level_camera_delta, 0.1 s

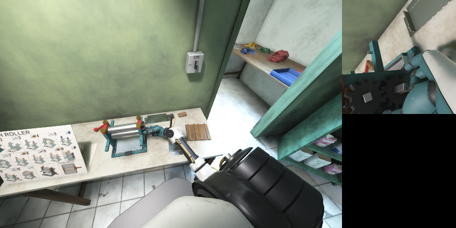R -165 616 428, -99 0 -17, -13 63 77, 42, tips 15 7 124, 15 85 125, 7 44 67, -10 41 59, -22 40 53. Base. Head -34 47. Camera 720, 0 73 68, 100 0 0

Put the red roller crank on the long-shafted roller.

R502500500500500500501t500500500i499501500m500500505r500500504l500499504 B500500500 E501500
